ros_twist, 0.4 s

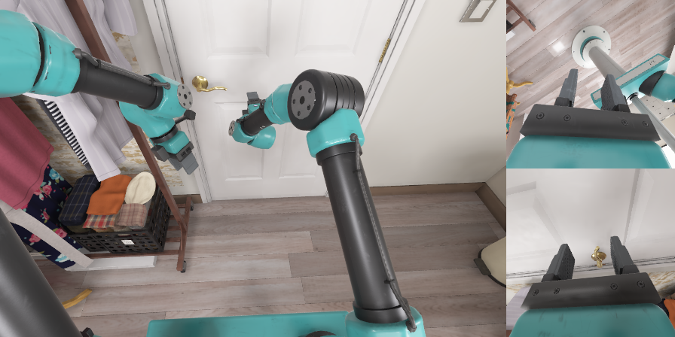R 848 -33 931, 99 13 1, 1 -1 -100, 60. L 487 163 990, -15 -30 -94, -57 -75 33, 40. Camera 47 -3 1496, 64 -3 -77, -4 -100 0

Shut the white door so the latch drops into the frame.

finished: true
